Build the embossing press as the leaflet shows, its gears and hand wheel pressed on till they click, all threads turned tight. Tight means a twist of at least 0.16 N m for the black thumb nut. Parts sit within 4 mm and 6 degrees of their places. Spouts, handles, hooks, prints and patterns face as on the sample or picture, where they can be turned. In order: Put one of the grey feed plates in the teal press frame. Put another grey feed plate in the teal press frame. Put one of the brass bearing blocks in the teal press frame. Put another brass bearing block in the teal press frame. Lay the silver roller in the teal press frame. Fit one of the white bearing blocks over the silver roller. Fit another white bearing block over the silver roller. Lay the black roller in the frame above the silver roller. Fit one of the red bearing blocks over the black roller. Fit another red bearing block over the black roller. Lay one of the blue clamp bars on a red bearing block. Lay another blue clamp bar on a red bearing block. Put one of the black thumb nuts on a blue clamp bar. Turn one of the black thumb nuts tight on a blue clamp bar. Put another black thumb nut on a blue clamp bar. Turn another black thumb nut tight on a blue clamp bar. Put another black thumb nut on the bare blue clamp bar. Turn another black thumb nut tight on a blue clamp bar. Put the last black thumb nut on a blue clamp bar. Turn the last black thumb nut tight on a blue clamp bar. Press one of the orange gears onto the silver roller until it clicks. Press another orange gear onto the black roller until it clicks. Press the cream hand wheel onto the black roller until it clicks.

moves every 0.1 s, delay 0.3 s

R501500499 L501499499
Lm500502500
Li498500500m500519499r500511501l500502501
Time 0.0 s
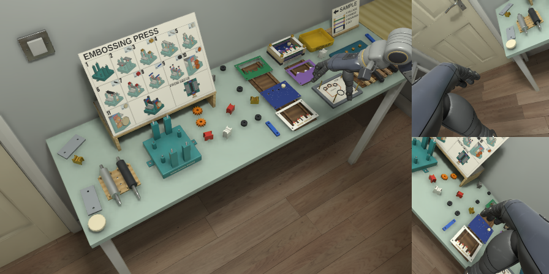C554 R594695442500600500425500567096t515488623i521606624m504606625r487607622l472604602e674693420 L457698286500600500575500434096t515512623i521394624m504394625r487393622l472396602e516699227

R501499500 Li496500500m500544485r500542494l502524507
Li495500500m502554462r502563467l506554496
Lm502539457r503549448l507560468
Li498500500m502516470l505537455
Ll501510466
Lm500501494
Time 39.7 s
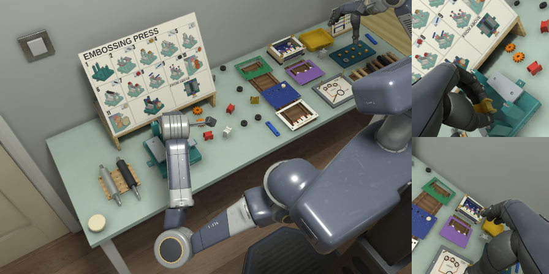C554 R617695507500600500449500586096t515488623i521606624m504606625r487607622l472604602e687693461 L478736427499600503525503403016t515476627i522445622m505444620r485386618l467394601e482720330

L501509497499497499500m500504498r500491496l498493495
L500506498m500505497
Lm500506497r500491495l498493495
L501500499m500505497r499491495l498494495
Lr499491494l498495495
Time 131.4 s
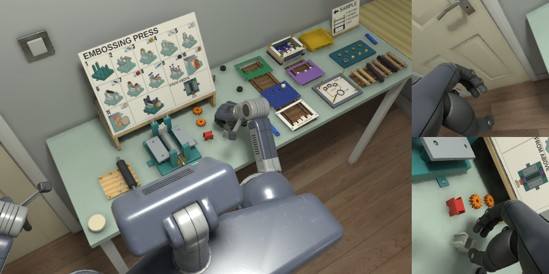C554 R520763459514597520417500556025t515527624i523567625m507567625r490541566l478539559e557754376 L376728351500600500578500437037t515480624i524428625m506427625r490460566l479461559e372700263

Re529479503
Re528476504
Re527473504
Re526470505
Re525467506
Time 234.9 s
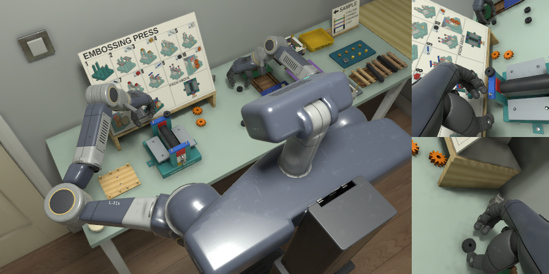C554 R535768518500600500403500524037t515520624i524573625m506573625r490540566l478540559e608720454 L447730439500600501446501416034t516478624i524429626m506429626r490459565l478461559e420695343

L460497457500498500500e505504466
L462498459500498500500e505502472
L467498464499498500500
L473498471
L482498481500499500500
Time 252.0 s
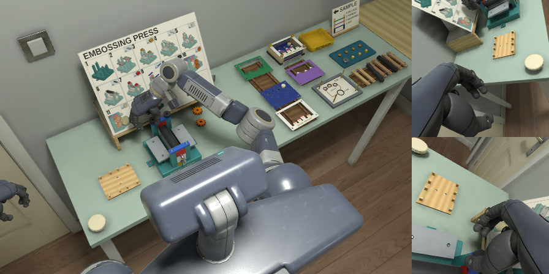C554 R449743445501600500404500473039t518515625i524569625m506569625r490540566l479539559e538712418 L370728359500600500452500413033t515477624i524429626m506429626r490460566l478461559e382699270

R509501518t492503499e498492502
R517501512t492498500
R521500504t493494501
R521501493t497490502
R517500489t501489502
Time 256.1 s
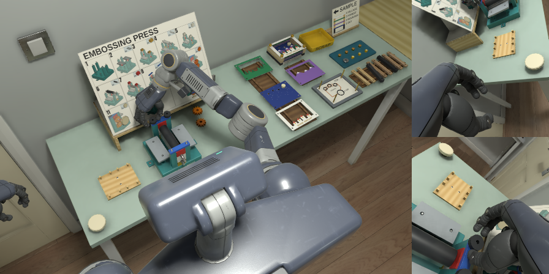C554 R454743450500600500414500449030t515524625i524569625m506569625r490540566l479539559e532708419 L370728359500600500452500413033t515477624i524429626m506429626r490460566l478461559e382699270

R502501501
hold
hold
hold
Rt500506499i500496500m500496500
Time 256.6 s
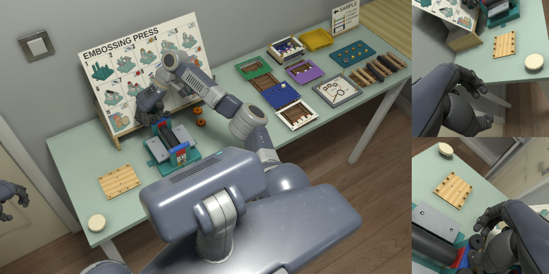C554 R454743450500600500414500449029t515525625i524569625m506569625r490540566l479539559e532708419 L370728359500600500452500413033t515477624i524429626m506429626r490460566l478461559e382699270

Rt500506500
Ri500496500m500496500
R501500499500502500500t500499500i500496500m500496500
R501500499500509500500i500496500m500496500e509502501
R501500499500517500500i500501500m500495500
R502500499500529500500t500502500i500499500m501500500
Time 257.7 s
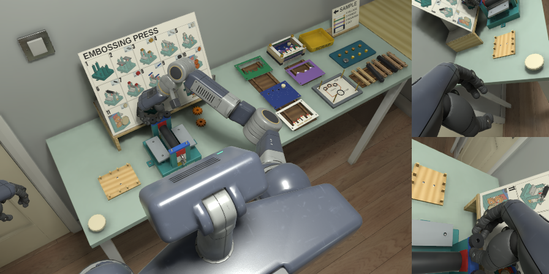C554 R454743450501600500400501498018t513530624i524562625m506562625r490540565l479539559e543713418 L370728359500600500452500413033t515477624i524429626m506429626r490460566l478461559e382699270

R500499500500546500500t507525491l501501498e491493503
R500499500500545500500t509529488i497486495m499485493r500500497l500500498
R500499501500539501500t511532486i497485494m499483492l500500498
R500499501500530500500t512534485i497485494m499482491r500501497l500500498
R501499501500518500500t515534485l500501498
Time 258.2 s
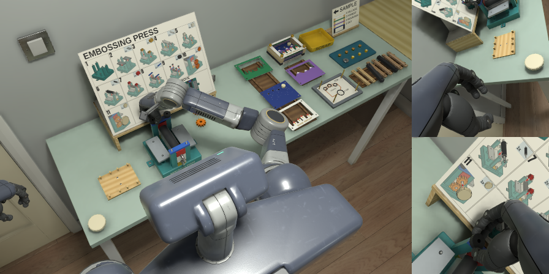C554 R454743450500600500433500574016t510531624i524561625m507563625r490540560l479540555e548713418 L370728359500600500452500413033t515477624i524429626m506429626r490460566l478461559e382699270

hold
Rt517534485r500501499l500501499
hold
R500499500500502500500t518534484i498485494r499501499l500501499e498495501
R500499500500508500500
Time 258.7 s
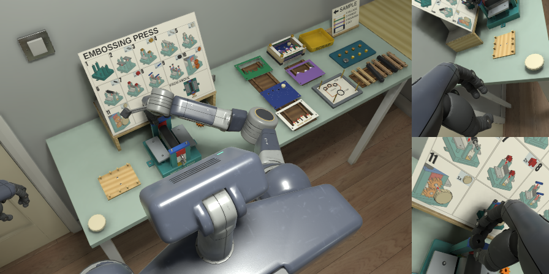C554 R454743450500600500464500593015t507531623i523560625m507561624r490541557l478541552e540712419 L370728359500600500452500413033t515477624i524429626m506429626r490460566l478461559e382699270

R499499500499516500500t519534484i497485494r500502499
R499499500499527500500
R498499500500534500500t521534484
R498499501500532500500e467493496
R498499501500526500500t523535483
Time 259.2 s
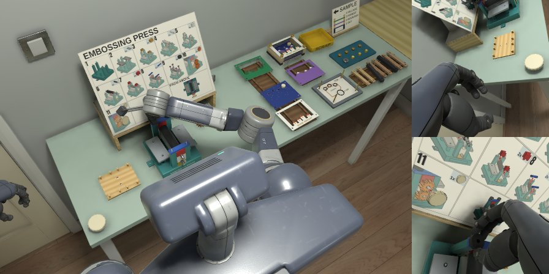C554 R454743451500600500481500598014t507531623i525560625m507561624r490543556l478542551e538711419 L370728359500600500452500413033t515477624i524429626m506429626r490460566l478461559e382699270

R498499501500515500500
R498499501500506501500
hold
hold
R498499500500501500500t516527490i497489495m498487494
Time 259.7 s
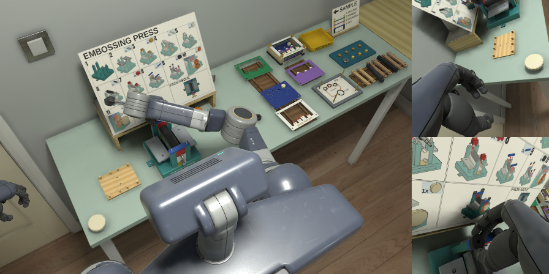C554 R454743451500600500523500597014t505531623i524559624m507561624r490543556l478542551e525709417 L370728359500600500452500413033t515477624i524429626m506429626r490460566l478461559e382699270

Rt507509498i499496499m499495498
Rt501499500i500501500m500501500
Rt502498500i500503500m501502500
Rt503497500i500504500m501503500
Rt503497500i500505500m501504499
Rt508490501i500510501m500511500r500498504l500498504
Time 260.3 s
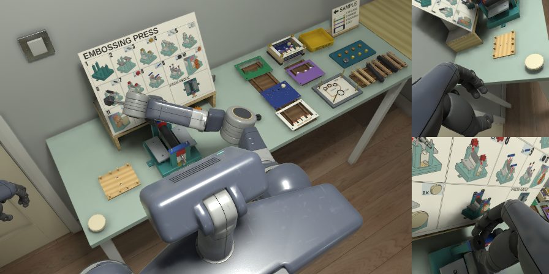C554 R454743451500600500524500597015t502530622i524559624m507562624r490543556l478542551e524709417 L370728360500600500452500412033t515477624i524429626m506429626r490460566l478461559e382699270

Rt509492502i500509501m499510501l500499503
R502499500t508495501m499505501r500498507l501498506
Rt504500501i500503501r500500504l501500503
Rt502501500i500502500r500500504l500500503
Ri500501500l500500502
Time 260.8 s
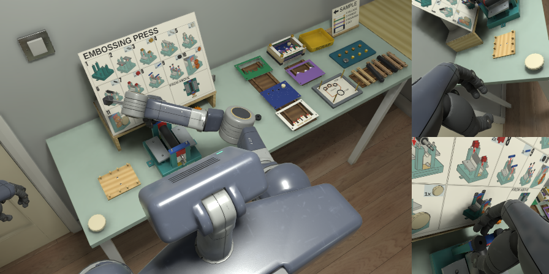C554 R453743451500600500524500597036t510520624i524570625m507573625r490542559l478540553e524709417 L369728359500600500452500412033t515477624i524429626m506429626r490460566l478461559e382699270

Rr500500502
R501499500t501500500
R501496500r500499501l500500501
R501489499
R503481499r500499501
R507475501l501499501
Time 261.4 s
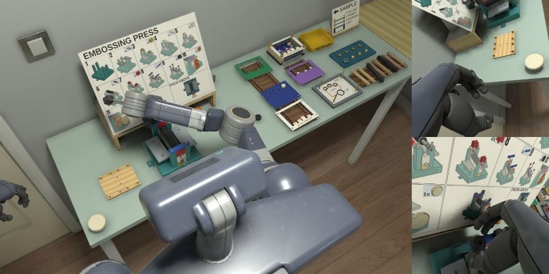C554 R453743451500600500524500597038t514520624i524573625m507573625r490541565l478540558e524709417 L370728359500600500452500413033t515477624i524429626m506429626r490460566l478461559e382699270

R513474503500499500500e508486505
R523481506500498500500e520492506
R535492508500497500500e532501506
R546507511500496500500e545511504
R553518513500495500500e553520499
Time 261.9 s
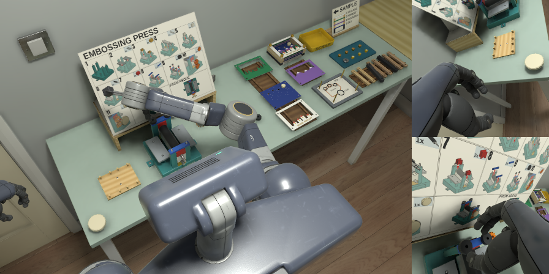C554 R456733452500600500524500597038t515520624i524573625m507573625r490540566l479539560e525704418 L370728359500600500452500413033t515477624i524429626m506429626r490460566l478461559e382699270

R556522514500495500500e555521494
R556523514500495500500e557521488
R556524514499495500500e555520483
R556524513499495500500e552519478
R557523513500495500500e548518474
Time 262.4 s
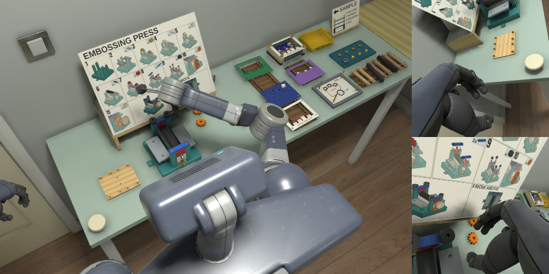C554 R481737458500600501516499599038t515520624i524573625m507573625r490540566l479539560e550710419 L370728360500600500452500413033t515477624i524429626m506429626r490460566l478461559e382699270

R557523514500495500500e544516471
R556524514500495500500e539515469
R554524514500495500500e535513468
R549524512501496500500e526512471
R542524510501497500500e519511475
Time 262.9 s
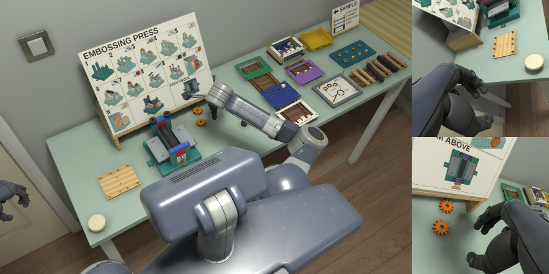C554 R511750466500600500506500600038t515520624i524573625m507573625r490540566l479539560e579720406 L370728359500600500452500413033t515477624i524429626m506429626r490460566l478461559e382699270

R530522507500498500500
R519519504500499500500
R508513501500499500500
R503508500
hold
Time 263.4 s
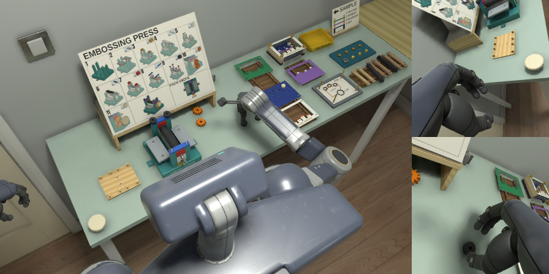C554 R536764472500600500499500600038t515520624i524573625m507573625r490540566l479539560e592727391 L370728359500600500452500413033t515477624i524429626m506429626r490460566l478461559e382699270

hold
hold
hold
hold
R499498499
hold
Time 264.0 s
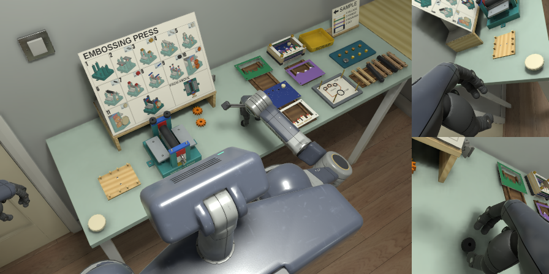C554 R538768473500600500498500600038t515520624i524573625m507573625r490540566l479539560e592729389 L370728360500600500452500413033t515477624i524429626m506429626r490460566l478461559e382699270

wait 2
R501503499
R501507499
R501511499501500500500
R501513500
R501512500
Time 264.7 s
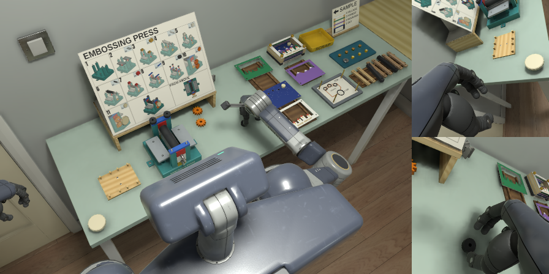C554 R538768473500600500498500600038t515520624i524573625m507573625r490540566l479539560e592729389 L370728360500600500452500413033t515477624i524429626m506429626r490460566l478461559e382699270

R501508499
hold
R500500499
hold
hold
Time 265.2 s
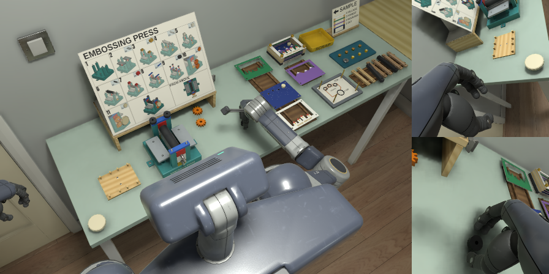C554 R538774473500600500498500600038t515520624i524573625m507573625r490540566l479539560e591732387 L370728360500600500452500413033t515477624i524429626m506429626r490460566l478461559e382699270

Rt500504500i500495500m499496500
hold
Rt500504500i500494500m500495500
Rt500504500i500494500m500496500
Ri500494500m500496500
Rt500504500i500494500m500495500
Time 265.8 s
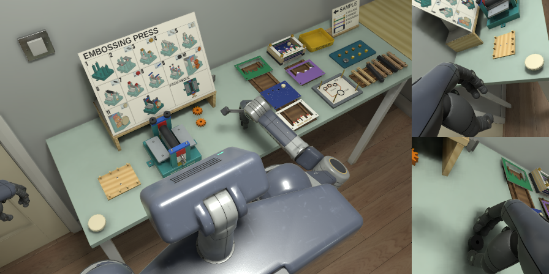C554 R538774473500600500498500600030t515524624i524569626m506570625r490540566l479539560e591732387 L370728360500600500452500413033t515477624i524429626m506429626r490460566l478461559e382699270

Rt500504500i500494500m500495500
Rt500499500i500499500m500495500
Rm500495500
Rt500506499i499496499m500499500l500500499
Rt501514497i499492498m500498498r500500498l500500498
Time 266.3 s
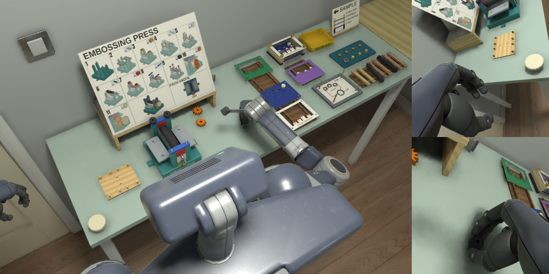C554 R538774473500600501498499600020t515527625i524561626m506563625r490540566l479539560e591732387 L370728360500600500452500413033t515477624i524429626m506429626r490460566l478461559e382699270

Rt501513497i499493498r500500497l501500497
Rt501513497i499493498m500496498
Ri498492497r500500497l501500497
Rt502513497m500495498r500500497
Rl500500497
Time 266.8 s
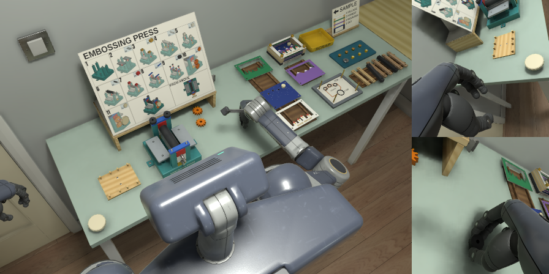C554 R538774473500600500498500600018t515528624i524560626m506562625r491540564l479539557e591732387 L370728360500600500452500413033t515477624i524429626m506429626r490460566l478461559e382699270

Rt502514496r500500497
Rl500500498
R500498499i499491497r499501497l500501498
R500496499t502515496m499495498
R497490498500498500500i498491497m499494498l500501499e502492505
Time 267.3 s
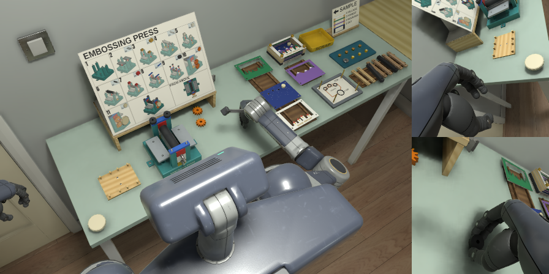C554 R538774473500600500498500600018t515528624i524560626m507562625r491539560l479539554e591732387 L370728360500600500452500413033t515477624i524429626m506429626r490460566l478461559e382699270

R493485497500494500500r500501499l500501499
R485480495500489500500
R476477492500483500500t502516496i498490497r500502499l500501499
R467477489500476500500
R461478487500472500500t502516495e497485514
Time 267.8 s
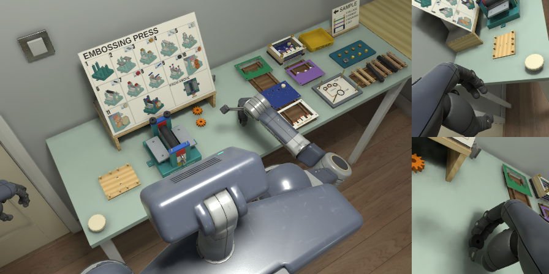C554 R535770472500600500492500600018t515528624i524560626m506561625r490541557l479541552e592730389 L370728360500600500452500413033t515477624i524429626m506429626r490460566l478461559e382699270

R458480485500470500500t502517495m500494497r500501499e495485516
R458481483500469501500i498489496e491487517
R459480480500469501500e489489517
R461480478500469501500e487489517
R461481477500469500500
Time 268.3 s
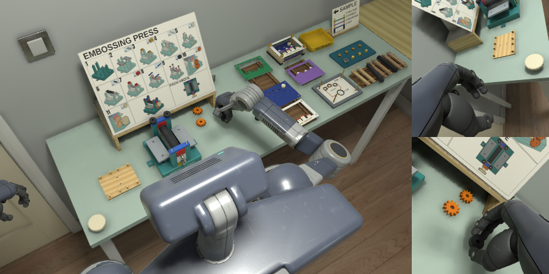C554 R515758465500600500445500584017t515529624i524561626m506561625r490543556l478541551e591723395 L370728360500600500452500413033t515477624i524429626m506429626r490460566l478461559e382699270

R462480476500469500500
R464481473499468500500
R466482471500469501500e477490518
R470482467500469501500
R475482463500469500500
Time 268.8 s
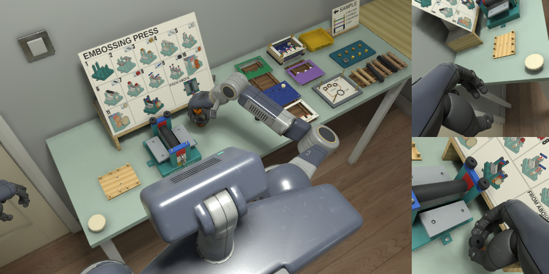C554 R493747453500600500408500538017t515529624i524560626m506561625r490543556l478541551e583717405 L370728360500600500452500413033t515477624i524429626m506429626r490460566l478461559e382699270

R478483460500469500500
R481485459500470500500e478493511
R484490463499473500500e480494509
R487496468499477500500e481498507
R491502477499484500500
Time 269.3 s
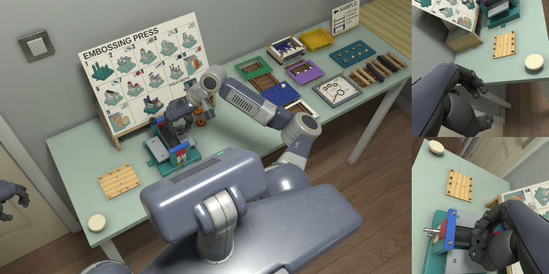C554 R477738433500600500402500480017t515529624i524560626m506561625r490543556l478541551e571712413 L370728359500600500452500413033t515477624i524429626m506429626r490460566l478461559e382699270

R495506486500490500500
R499507493500495500500
R501506497
R501504499
R501501500
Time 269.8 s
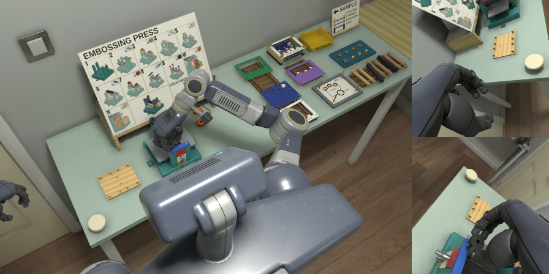C554 R472738420500600500414500449017t515529624i524560626m506561625r490543556l478541551e562711416 L370728359500600500452500413033t515477624i524429626m506429626r490460566l478461559e382699270

hold
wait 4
R502500500
hold
hold
hold
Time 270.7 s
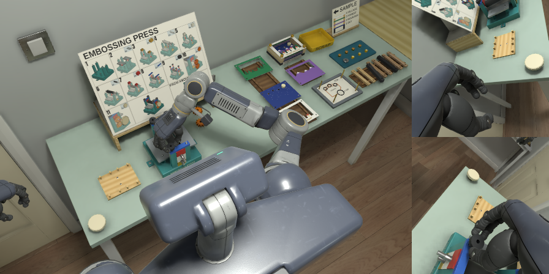C554 R472739420500600500414500449017t515529624i524560626m506561625r490543556l478541551e562713416 L370728359500600500452500413033t515477624i524429626m506429626r490460566l478461559e382699270

R501501499498500500500
R501502499497500499500
R501504500498500499500
R501505500
R501504499t501517495m500495498
R501503499
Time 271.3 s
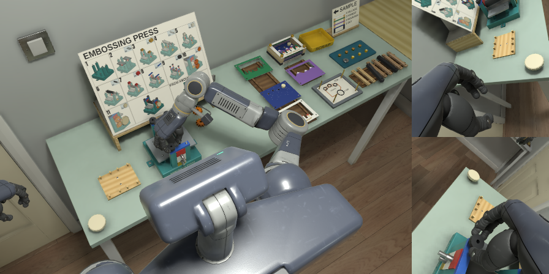C554 R472740420501600497414499449017t515529624i524560626m506561625r490543556l478541551e562713416 L370728359500600500452500413033t515477624i524429626m506429626r490460566l478461559e382699270

hold
hold
R501501500499511500500
R501501500499525500500e517502494
R501501500500537500500
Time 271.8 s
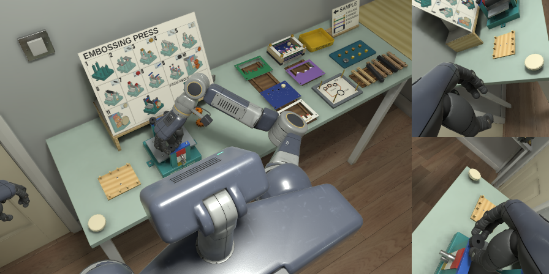C554 R472742420501600497414499449017t514529624i524560626m506561625r490543556l478541551e562714416 L370728359500600500452500413033t515477624i524429626m506429626r490460566l478461559e382699270

R501501500501546500500
R501501499500549500500e513514490
R501501500500550500500e492532490
R501501500500547500500e481532493
R502501500500541500500
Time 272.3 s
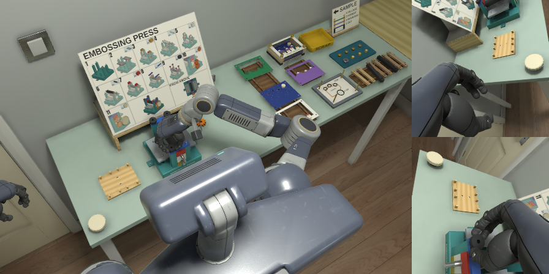C554 R472742420499600496400500507017t513529624i524560626m506562625r490543556l478541551e570715412 L370728359500600500452500412033t515477624i524429626m506429626r490460566l478461559e382699270

R502501500501528500500
R501501500501512500500t505516495i498489496m500493498
R501500500500503500500
hold
Rm500494498
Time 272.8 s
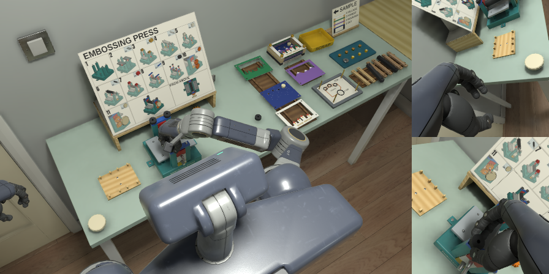C554 R472742420497600498428499569017t513529624i524560625m506562625r490543556l478541551e564725410 L370728359500600500452500413033t515477624i524429626m506429626r490460566l478461559e382699270

Rt501508498i499495498m500498499
Rt499500500i500501500m500501500
Rt500499500i500502500m500502500
Rt500497500i500503500m500503500
Rt500496500i500503500m500504500
Rt500496500i500507500m500505500r500499502l500499501
Rt501499500r500499504l500499503
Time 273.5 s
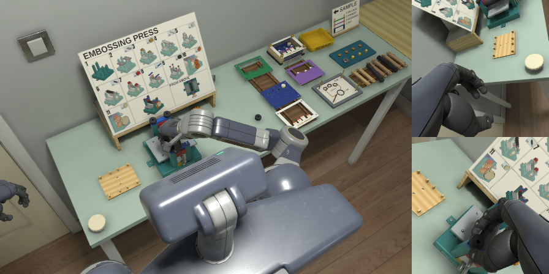C554 R472742421497600498428499570020t514527624i524562626m506563625r490543556l478541551e564725411 L370728359500600500452500413033t515477624i524429626m506429626r490460566l478461559e382699270

Ri499504500r500497505l501498507
R501500499501500499500m500501500r500499506
R501501499502500497500l500500503
R499501500502500497500r500501503l500500502
R497501503r500500502l500500502
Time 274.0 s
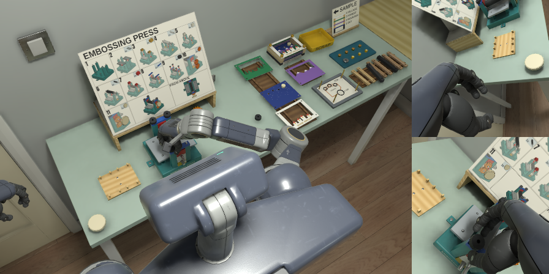C554 R472742421497600498428499570030t515524624i524569626m506569625r490541560l478540554e564725411 L370728359500600500452500413033t515477624i524429626m506429626r490460566l478461559e382699270

R493500502r500500502
R487499498
R484499500t501504500
R484500507t502507500
R490500514t501508499
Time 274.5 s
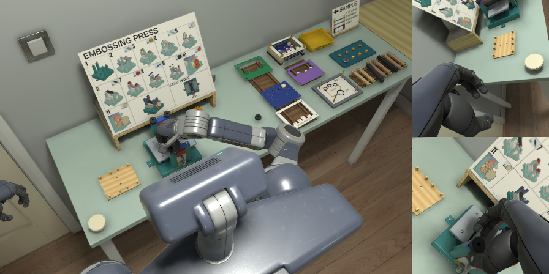C554 R470743421500600500428500570033t514521624i523569626m506569625r490541565l478539559e561723412 L370728359500600500452500413033t515477624i524429626m506429626r490460566l478461559e382699270

R499500519t499509499r500499501
R510499517t497507499e511498499
R518499512
R521500502t494498500
R519501492t495494501
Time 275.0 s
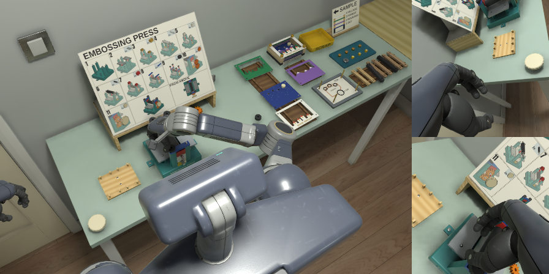C554 R463743425500600500428500569029t519525624i523569626m506569625r490540566l478539559e555722414 L369728359500600500452500412033t515477624i524429626m506429626r490460566l478461559e382699270

R512501484t496490501
R503501480t499488502
R494500482t502489502
R485500486t506492502
R482500496t509498501
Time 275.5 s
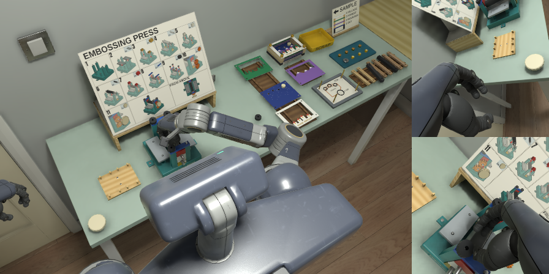C554 R471743426500600500428500570022t511532623i523569626m506569625r490540566l478539559e562723412 L370728360500600500452500413033t515477624i524429626m506429626r490460566l478461559e382699270

R483500506t509503500e487493506
R490499514t506507499
R500499518t502509499
R509499516t499509499
R517499512t494508499
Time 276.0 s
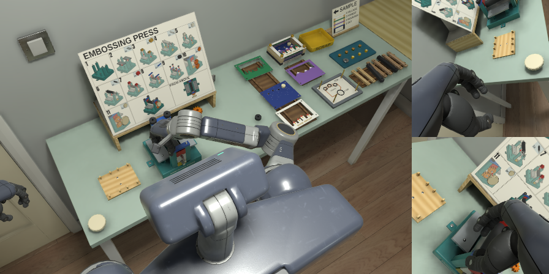C554 R465743422500600500428500569039t516515625i523569626m506569625r490540566l479539559e556722414 L370728359500600500452500412033t515477624i524429626m506429626r490460566l478461559e382699270

R521500504t492503500
R521501494t490496501
R514502485t491490502
R504502479t494485503
R494501480t499484503
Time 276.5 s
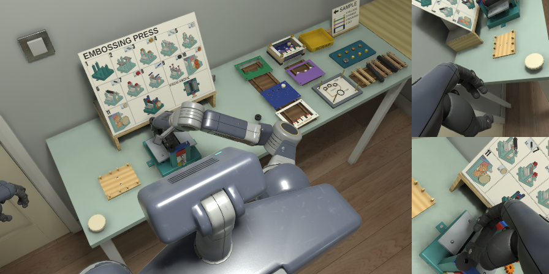C554 R468742428500600500429500570019t521535622i523569626m506569625r490540566l479539559e560722413 L369728359500600500452500412033t515477624i524429626m506429626r490460566l478461559e382699270

R485501485500499500500t504488502e486496506
R482500495t508495501
R483500506t509501501
R490500514t508506501
R499499518t504511500
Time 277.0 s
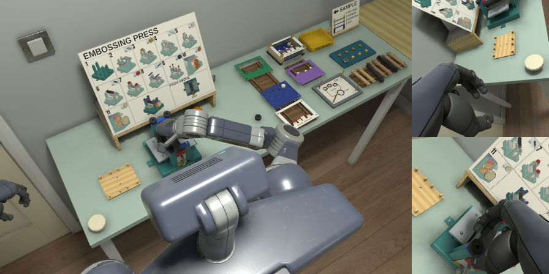C554 R469743421500600500428500570037t507518624i523569626m506569625r490540566l479539559e559723413 L370728359500600500452500413033t515477624i524429626m506429626r490460566l478461559e382699270

R509499517t499513499
R517500513t495512498
R521500506t491510499
R522500497t487502500
R516501486t487494501e510502496
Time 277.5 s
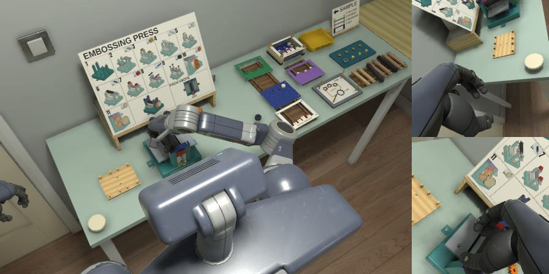C554 R464743426500600500428500569036t527518625i523569626m506569625r490540566l479539559e556722414 L369728359500600500452500412033t515477624i524429626m506429626r490460566l478461559e382699270

R506501479t488486503e501501499
R501500479t493481504e497502500
R502501484t500482503e500502499
R502500491t505488502
R502500498t506498501
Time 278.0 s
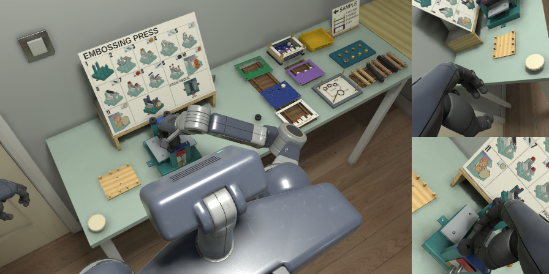C554 R472742425500600501429499570017t509537621i523569626m506569625r490540566l479539559e562723412 L370728360500600500451500413033t515477624i524429626m506429626r490460566l478461559e382699270

Rt506503500
Rt504505500
hold
R500499500
R499499501
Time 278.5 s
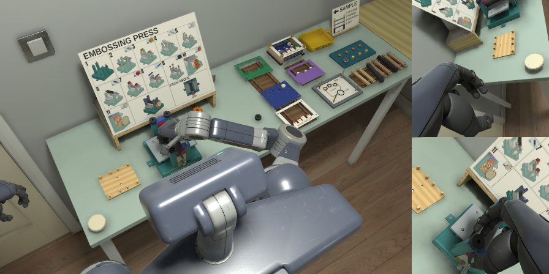C554 R472743421500600500428500569033t513521625i523569626m506569625r490540566l479539559e562724411 L370728359500600500452500412033t515477624i524429626m506429626r490460566l478461559e382699270

R493500500
R485500497
R482499500
R482499508t502504499
R490500516t501505499
